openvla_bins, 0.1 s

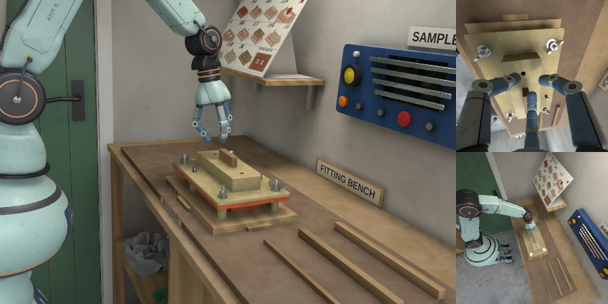R -24 -42 1202, 15 96 22, 98 -12 -16, 32, tips 0 -29 147, 18 11 147, -18 10 147. Base. Camera 475, 6 -96 -29

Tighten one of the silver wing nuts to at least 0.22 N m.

123 129 128 128 124 128 42 128 128 128 129 129 128 126 129 128 128 128 128
